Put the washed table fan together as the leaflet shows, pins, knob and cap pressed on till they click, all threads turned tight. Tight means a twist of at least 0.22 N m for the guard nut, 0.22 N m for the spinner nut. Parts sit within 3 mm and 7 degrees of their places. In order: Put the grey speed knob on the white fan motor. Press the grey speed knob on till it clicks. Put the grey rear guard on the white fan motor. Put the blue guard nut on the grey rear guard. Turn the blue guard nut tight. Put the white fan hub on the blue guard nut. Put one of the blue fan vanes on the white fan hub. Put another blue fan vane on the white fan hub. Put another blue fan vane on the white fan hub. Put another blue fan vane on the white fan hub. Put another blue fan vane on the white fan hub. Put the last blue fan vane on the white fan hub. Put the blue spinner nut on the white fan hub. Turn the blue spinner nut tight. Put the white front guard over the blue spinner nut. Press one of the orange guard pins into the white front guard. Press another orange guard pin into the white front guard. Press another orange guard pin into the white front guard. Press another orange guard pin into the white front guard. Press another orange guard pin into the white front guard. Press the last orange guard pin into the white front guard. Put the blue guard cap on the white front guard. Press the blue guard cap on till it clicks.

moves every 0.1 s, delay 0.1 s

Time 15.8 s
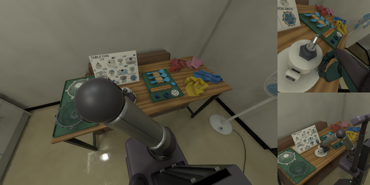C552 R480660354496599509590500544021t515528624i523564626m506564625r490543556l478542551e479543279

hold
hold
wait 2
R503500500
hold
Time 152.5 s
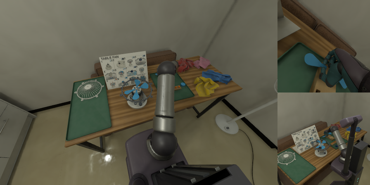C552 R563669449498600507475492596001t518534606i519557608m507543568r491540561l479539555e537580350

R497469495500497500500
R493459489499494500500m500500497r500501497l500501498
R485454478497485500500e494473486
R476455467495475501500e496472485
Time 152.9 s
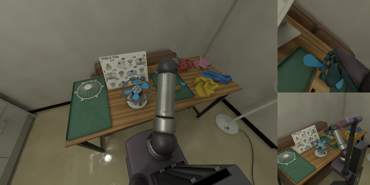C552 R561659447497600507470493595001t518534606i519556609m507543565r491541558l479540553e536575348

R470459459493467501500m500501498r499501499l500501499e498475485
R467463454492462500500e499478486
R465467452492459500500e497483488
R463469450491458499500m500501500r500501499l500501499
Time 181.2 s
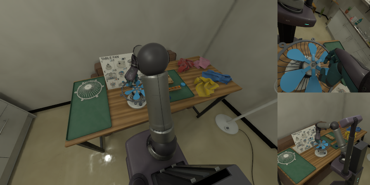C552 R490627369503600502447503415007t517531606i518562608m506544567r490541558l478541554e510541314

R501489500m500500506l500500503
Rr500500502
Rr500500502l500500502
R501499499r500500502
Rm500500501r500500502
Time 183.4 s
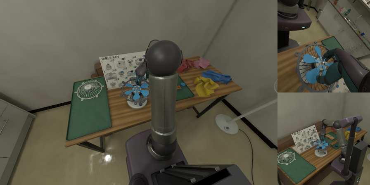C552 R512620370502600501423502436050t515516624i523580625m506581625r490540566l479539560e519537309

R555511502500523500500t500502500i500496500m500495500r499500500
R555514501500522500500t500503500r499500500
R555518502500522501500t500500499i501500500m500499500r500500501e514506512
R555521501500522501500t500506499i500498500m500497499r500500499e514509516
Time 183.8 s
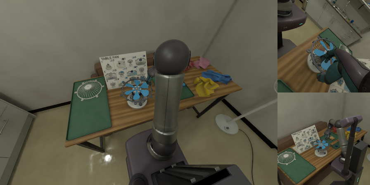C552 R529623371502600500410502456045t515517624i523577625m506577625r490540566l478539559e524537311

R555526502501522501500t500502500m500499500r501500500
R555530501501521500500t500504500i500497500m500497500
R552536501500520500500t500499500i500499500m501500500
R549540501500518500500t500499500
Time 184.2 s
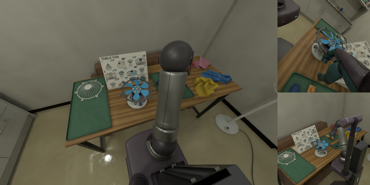C552 R548632372500600500402500482041t515519624i523575625m506575625r490540566l478539559e530541317

R543545501501514500500
R536547501501511500500e522525527
R526544500501507500500e518524525
R517536500
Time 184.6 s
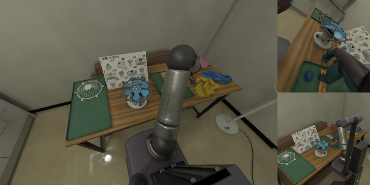C552 R564647373500600500400500501041t515519624i524575625m507575625r491540566l478539559e538548326

R509522499
hold
hold
hold
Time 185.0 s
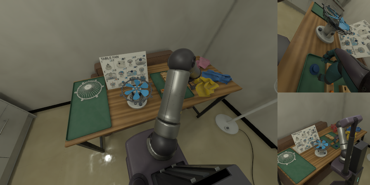C552 R568657373500600500400500504041t515519624i523575625m507575625r491540566l478539559e542553331

hold
hold
R499499499
R498499499
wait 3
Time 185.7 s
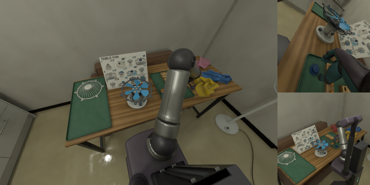C552 R568657373500600500400500504041t515519624i524575625m507576625r491540566l478539559e541553331

R499509499
R499518498
R499526498
R500526498
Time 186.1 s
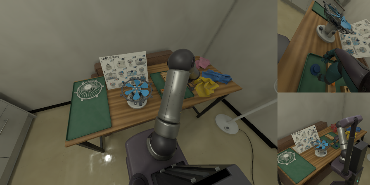C552 R568661373500600500400500504041t515519624i523575625m507576625r491540566l478539559e542554332

R500523499500501500500
R500518499
R500511499
hold
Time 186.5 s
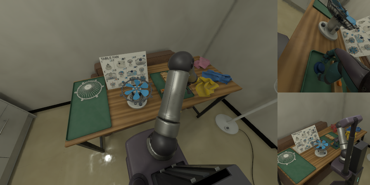C552 R568669373500600500400500505041t515519624i523575625m507576625r491540566l478539559e544558335

hold
hold
Rt500504500i500495500m500495500
hold
Rt500504500i500495500
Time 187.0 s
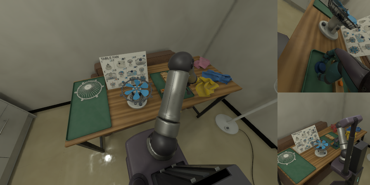C552 R568670372500600500400500505035t515521624i524571625m507572625r491540566l478539559e545559336

Rt500503500i500495500m500495500
Rt500503500i500495500
Rt500503500i500495500m500495500
Rt500503500i500495500m500495500
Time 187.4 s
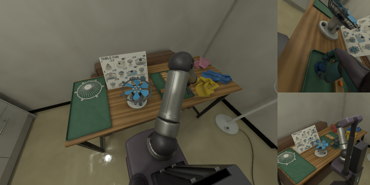C552 R568670372500600500400500505028t515524624i524566625m507567625r491540566l478539559e545559336

Rt500499500i500499500m500495500
Rt500501500i500499500m499500500
Rt500506499i500497499m499499499
Rt501511498i499495499m500498499r499500497l501501498
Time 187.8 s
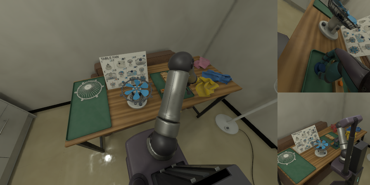C552 R568670373500600500400500505026t515523624i524565626m506565625r491540566l478539559e545559336

Rt501512497i499494498m500496498
Rr500500497l501501497
Rt501511498i499493498m500494498r500500497
R499498499l500500498
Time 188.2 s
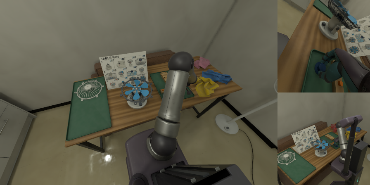C552 R568670372500600500400500505023t515526624i524564625m506565625r490540563l479540556e545559336

R499489499r500500497l500500498
R498477499m500495499r500500497l500500498e492489493
R494462499e486481486
R488451498500499500500t501512497r500501497l500501498
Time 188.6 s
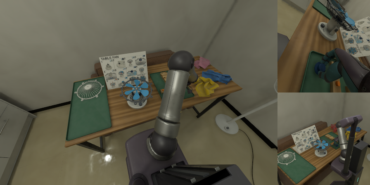C552 R567665372500600500400500505023t515525624i524564625m507564625r490540559l479540554e544557334

R479444497
R471443496500497500500
R463445496500495500500r500501499l500501498
R457449495500493500500
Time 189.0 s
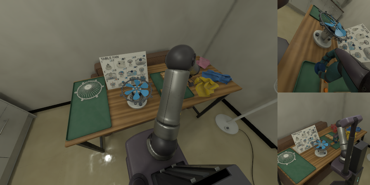C552 R560646372500600500400500503023t515526624i524564625m507564625r490541557l478541552e537547325

R452454495499489500500e475479469
R448459494499485500500r499501499e476483472
R444464494500480500500
R442468494500475501500
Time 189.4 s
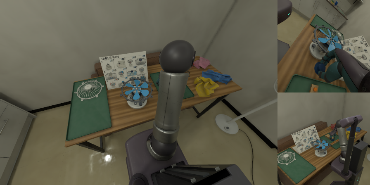C552 R540629370501600500401501485023t515526624i524564625m507564625r490542556l478542551e526537311

R440473494500469501500
R438478494500464501500
R438485493500458500500
R439490493500454500500
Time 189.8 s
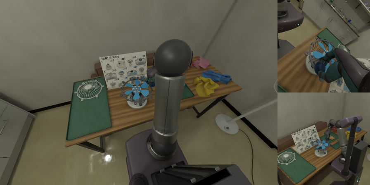C552 R521621369500600500413500452023t515526624i524564625m507564625r490542556l478542551e523536308

R444498494499453500500e477508512
R449505495499456500500
R459512495500465500500
R470515496500476501500
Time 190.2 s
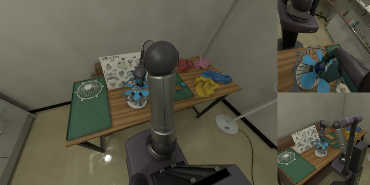C552 R502621367501600500451500413023t515526624i524564625m507564625r490542556l478542551e516538310

R484512497500487501500
hold
hold
hold
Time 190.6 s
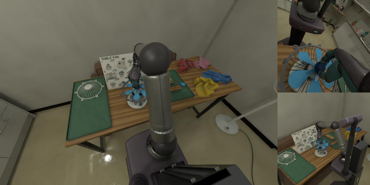C552 R496625366500600500466500406023t515526624i524564625m507564625r490542556l478542551e512540313

hold
hold
hold
R502500500
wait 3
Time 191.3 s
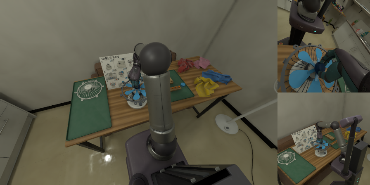C552 R496625366500600500466500406023t515526624i524564625m507564625r490542556l478542551e512540313

R501505498t501514496i499493498m499494497r500501500
R500511497500502500500t502519494i499490497m499491496
R500511497500511500500t502520494
R500507498500524500500i498489497m500490496
R501503499500542500500
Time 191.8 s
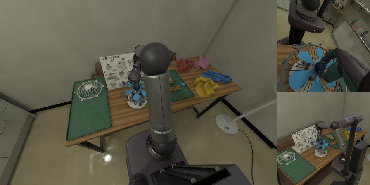C552 R496628366500600500463500407022t515526624i524563625m506564625r490543556l478542551e512540314

R501501499501557500500e510487476
R500501499500565500500
R500501499500568500500
R500500499500568501500
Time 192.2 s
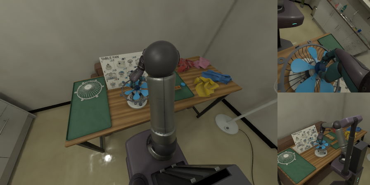C552 R496628366501600500411501454022t515526624i524563626m506564625r490543556l478542551e516534303

R500500499501569501500
R500501499501569500500
R501501499500567500500
R501500499500556501500
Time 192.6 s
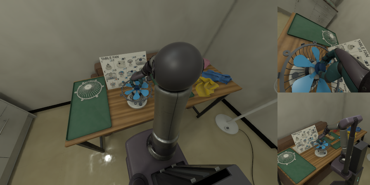C552 R496628366501600500403501525022t514526624i524563625m506564625r490543556l478542551e520530289

R501501499501545500500
R501501499501537500500
R500501499501533499500t505520495
R500501499500529500500
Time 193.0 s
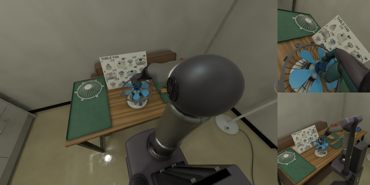C552 R496628366500600499436500577022t514527624i524563626m506564625r490543556l478542551e525528275

R500500499500526499500
R500500499500524500500
R500500499501523499500
R500501499501522499500
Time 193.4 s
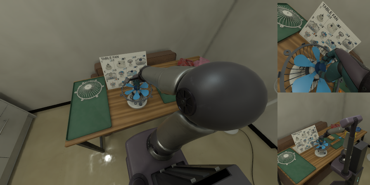C552 R496628366499600499469500595022t515527624i524563626m506564625r490543556l478542551e528528270

R500501499500523499500
R500501499500526499500
R500500499500530499500
R500500499500532499500
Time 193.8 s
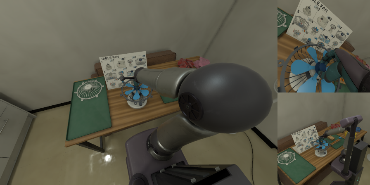C552 R496628366499600499493500600022t514527624i524563626m506564625r490543556l478542551e528528270

R500500500501535499500
R500500500500544499500
R500500500500556498500
R500500500500564498500e459506537
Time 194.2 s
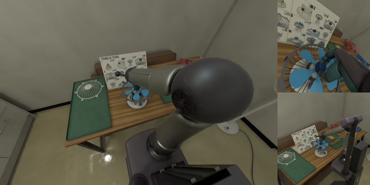C552 R496629366498600500536501593022t514527624i524564626m506564625r490543556l478542551e525528274

R500500500500568498500
R500500500500569499500
R500500500499569499500i498488496
R500500500499569499500
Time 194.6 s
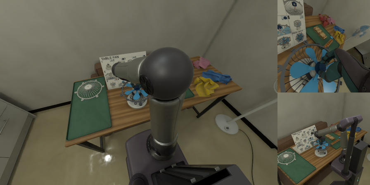C552 R496629366499600501592501540022t515527624i524564626m506564625r490543556l478542551e511531287

R500500500499567499500
R500500500499559499500
R500500500499547500500
R500499500499530500500
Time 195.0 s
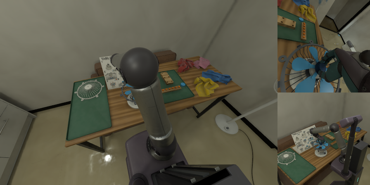C552 R496629366500600501592500461022t515527624i524564626m506564625r490543556l478542551e499538301

hold
hold
hold
Rt503515496i498490497m500492497
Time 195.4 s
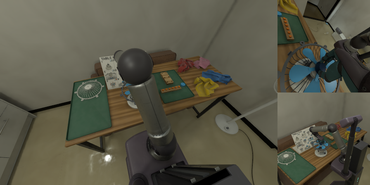C552 R496629366500600501579500438022t515527624i524564626m506564625r490543556l478542551e497540305

Rt501506499i499496499m500497499
Rt500499500i500501500m500501500
Rt500497500i500503500m500503500
Rt500495500i500504500m500504500
R501499499t500493500i500508500m500506500r500500503l500499501
Rt500496500i499508499m500506500r500499504l501498505
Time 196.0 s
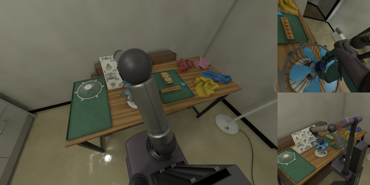C552 R496629366500600500579500439030t515524624i524568626m506569625r490543556l478542551e497540305

Rt500499500i500505499m500503500r501496505l500498504
Ri500500499r500498506l501499506
R502499499500493500500i500498500r500500504
R502498499500483500500r500501503l501500504
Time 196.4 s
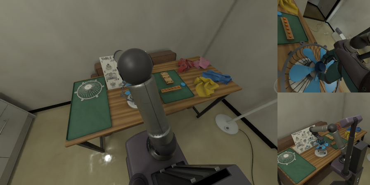C552 R496629366500600500579500439037t515521624i524574625m506573625r490540563l478539556e497540305

R501498499500464500500r500500502l500500502
R501499500500448500500
R501499500500436500500r500499501
R501499500500432500500
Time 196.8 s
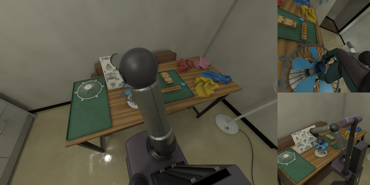C552 R496629366500600500598500480036t515521624i524572625m506573625r490540565l478539559e500537299

R501499499500430500500
R501499499500430500500
R500499499500430500500
R500500499501432500500
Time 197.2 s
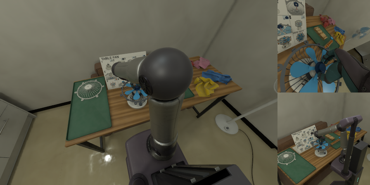C552 R496628366500600499580501560036t515521624i524572625m506573625r490540566l478539559e513530285

R501500499501440500500
R501499498501450501500
R501499499500458501500
R501499499500463501500
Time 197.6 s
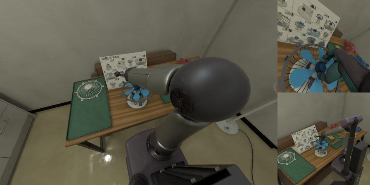C552 R495629366500600499522501598036t515521624i524572625m506573625r490540566l478539559e525528274

R501500500501468500500
R502499500501473500500
R502499500501475500500
R502499500500476500500
